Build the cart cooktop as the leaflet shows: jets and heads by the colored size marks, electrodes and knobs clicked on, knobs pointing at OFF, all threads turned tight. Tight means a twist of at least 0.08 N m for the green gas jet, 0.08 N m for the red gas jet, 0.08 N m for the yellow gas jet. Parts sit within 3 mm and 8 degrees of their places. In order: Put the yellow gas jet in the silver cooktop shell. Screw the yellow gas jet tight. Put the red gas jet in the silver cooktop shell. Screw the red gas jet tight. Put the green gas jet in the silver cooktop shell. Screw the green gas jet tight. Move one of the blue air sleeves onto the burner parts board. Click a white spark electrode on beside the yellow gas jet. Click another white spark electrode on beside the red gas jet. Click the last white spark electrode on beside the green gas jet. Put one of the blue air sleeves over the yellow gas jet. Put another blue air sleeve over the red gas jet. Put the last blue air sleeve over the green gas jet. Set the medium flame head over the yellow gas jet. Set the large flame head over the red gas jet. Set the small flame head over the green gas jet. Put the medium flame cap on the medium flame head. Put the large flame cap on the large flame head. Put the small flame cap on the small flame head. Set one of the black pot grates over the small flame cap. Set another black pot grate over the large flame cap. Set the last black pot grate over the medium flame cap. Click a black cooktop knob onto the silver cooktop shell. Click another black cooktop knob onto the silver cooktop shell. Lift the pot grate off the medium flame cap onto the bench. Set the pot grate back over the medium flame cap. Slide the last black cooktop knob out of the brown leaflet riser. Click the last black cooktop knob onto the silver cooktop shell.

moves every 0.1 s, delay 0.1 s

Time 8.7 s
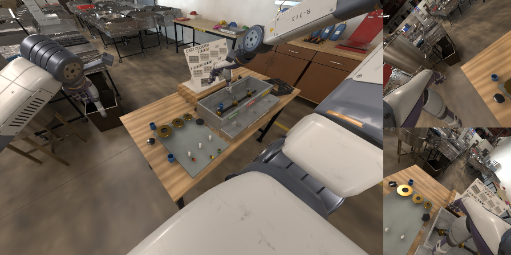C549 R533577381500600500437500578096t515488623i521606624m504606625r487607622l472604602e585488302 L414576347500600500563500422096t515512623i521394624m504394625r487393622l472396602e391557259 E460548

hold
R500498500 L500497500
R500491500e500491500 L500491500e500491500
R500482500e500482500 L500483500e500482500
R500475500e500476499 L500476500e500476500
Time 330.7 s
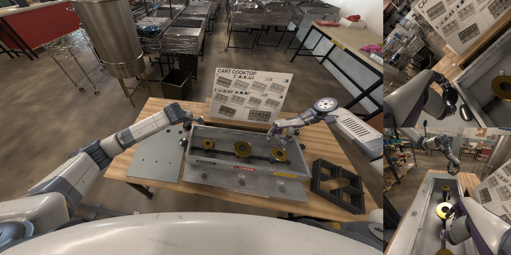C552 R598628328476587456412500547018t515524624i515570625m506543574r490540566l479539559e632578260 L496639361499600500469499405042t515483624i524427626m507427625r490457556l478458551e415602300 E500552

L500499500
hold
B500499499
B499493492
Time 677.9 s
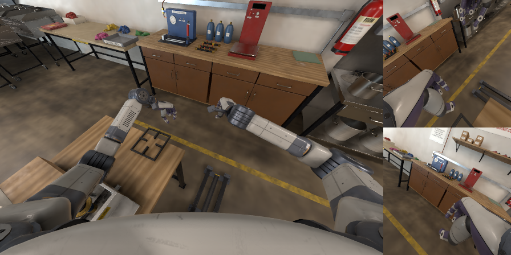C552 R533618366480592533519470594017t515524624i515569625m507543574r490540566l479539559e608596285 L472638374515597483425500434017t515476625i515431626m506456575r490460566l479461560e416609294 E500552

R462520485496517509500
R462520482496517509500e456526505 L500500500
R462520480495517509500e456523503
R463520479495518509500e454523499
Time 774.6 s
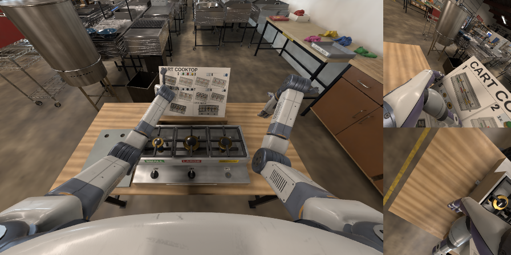C552 R607621384504554584497584446096t515488623i521606624m504607625r488607622l472604602e570611294 L466618423539547579592483466096t515512623i521396624m504394625r487393621l472396602e440608301 E500552

L486498490i500504501e483506493
L485497487i500498500e481506492
L484495480i500495499e479511486
L483491473e478514481
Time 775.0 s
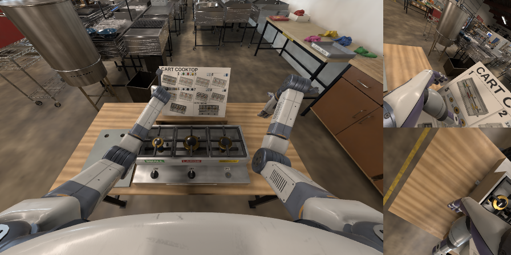C552 R607621384504554584497584446096t515488623i521606624m504607625r488607622l472604602e571611294 L460617418538547580592482466096t515512623i521397625m504394625r487393621l472396602e435611298 E500552

L481490467e476515477
L479489464e475514475
L479490461e475513473
L481491460e476512473
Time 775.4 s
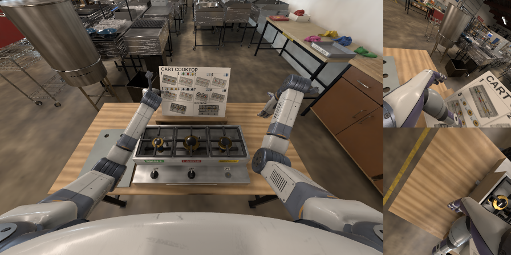C552 R607621384504554584497584446096t515488623i521606624m504607625r488607622l472604602e570611294 L452613405538547580592483466096t515512623i521395624m504394625r487393621l472396602e425616290 E500552

L485493456i500499500e477512470
L488495452e478512466
L490496449e479511463
L491497449e480509463
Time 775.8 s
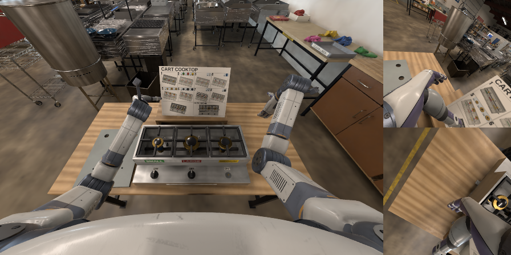C552 R607621384504554584497584446096t515488623i521606624m504607625r488607622l472604602e570611294 L446610388538547579592483466096t515512623i521394624m504394625r487393621l472396602e415621277 E500552

L491497451e481507463
L492497455e483505465
L494498464e487503472
L495499474e490501479
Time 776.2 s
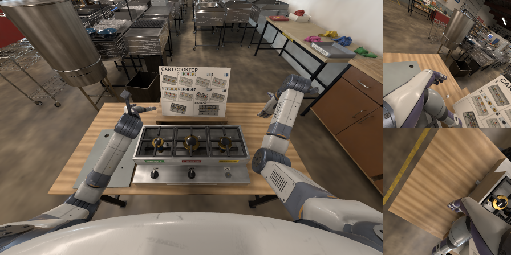C552 R607621384504554584497584446096t515488623i521606624m504607625r488607622l472604602e571611294 L442609366539547579592483465096t515512623i521394624m504394625r487393621l472396602e407624262 E500552

L497500486e494500488
hold
hold
hold
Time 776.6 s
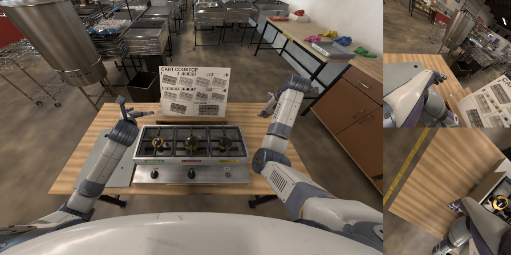C552 R607621384504554584497584446096t515488623i521606624m504607625r488607622l472604602e570611294 L441608361539547579592483466096t515512623i521394624m504394625r487393621l472396602e404625256 E500552

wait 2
Rt502501501i500501500l500501500
Rt526517503i501510496m500506499r500502499
Rt553547493i503519490m500517496r499511496l498503499
Rt558576474i505533477m500533488r497525488l495505497
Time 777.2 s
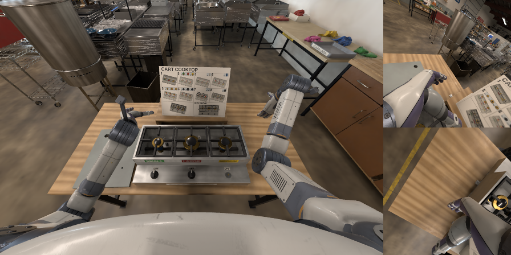C552 R607621384504554584497584446096t516488623i521606624m504607625r488607622l472605602e570611294 L441608361539547579592483466096t515512623i521394624m504394625r487393621l472396602e404625257 E500552

Rt528589456i505530476m500534484r496529483l491512490
Rt490576457m500524486l490517483
Ri502509490m500511491r498510492l493512487
Rt483518490m500508492r499508492
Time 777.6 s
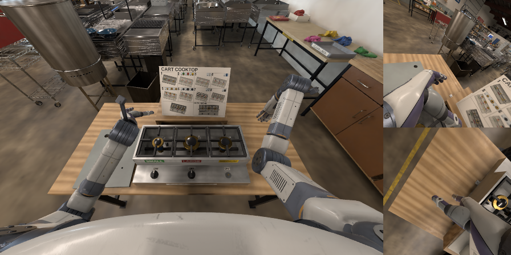C552 R607621384504554584497584446053t579572593i526637604m504642612r484634608l466613596e570611294 L441608361539547579592483466096t515512623i521394624m504394625r487393621l472396602e404625256 E500552

Rt492505499i500503496
Ri500503496r499505495
Rt498501499
Rt499501499
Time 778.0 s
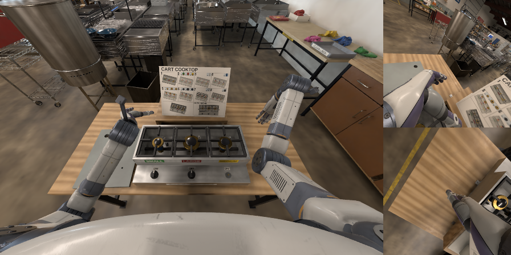C552 R607621384504554584497584446029t556603575i526640601m504653602r483645598l461620589e570611294 L441608361539547579592483466096t515512623i521394624m504394625r487393621l472396602e404625256 E500552

hold
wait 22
R498501501500499500500 L499500499500501501500
R495501503500498500500 L498501496500502502500
R489503507500496500500 L494502490499506504500
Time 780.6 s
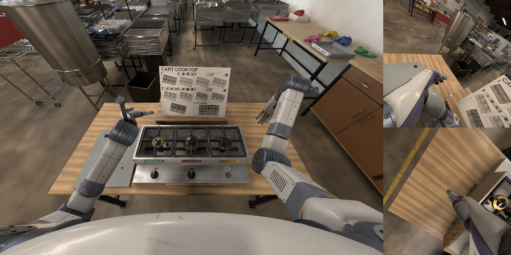C552 R606621384504554584497584446028t556604574i526640601m504653602r482645597l461620589e570611294 L441608361539547579592483465096t515512623i521394624m504394625r487393621l472396602e404625256 E500552

R483504512500493500500 L490503485499510506500
R474507517499489500500 L486504480498513509500
R467508522499487500500 L484505476498515510500e455470469
R462510525500485500500 L484505475497516511500
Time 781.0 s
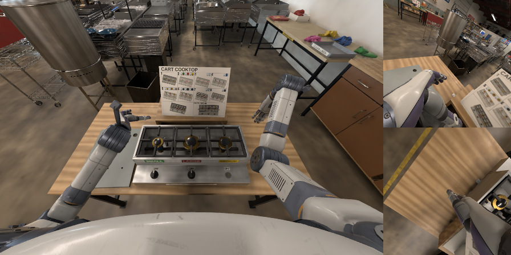C552 R599623389496554584502584446028t556604574i526640601m504653602r482645597l461620589e568610296 L437610355544552573588490454096t515512623i521394624m504394625r487393621l472396602e394620249 E500552

R460512526500484499500 L484505475497516511500
R457512524499483500500 L485505475498517511500
R455512520499484500500 L485505475498517511500
R454512514499490500500 L485505475497516511500
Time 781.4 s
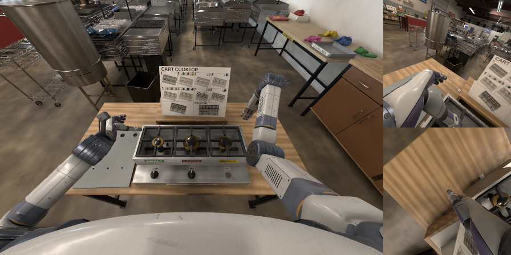C552 R585627398480555581513584447028t556604574i526640601m504653602r482645597l461620589e564605301 L432612346550560562578500437096t515512623i521394624m504394625r487393621l472396602e375603235 E500552

R451513508 L485504475497516511500
R449514502499503499500e479506495 L485504475497516511500
R449514496499508499500e487511490 L486505476498516511500
R450513491500510500500e493513489 L487506476498517511500e497471471
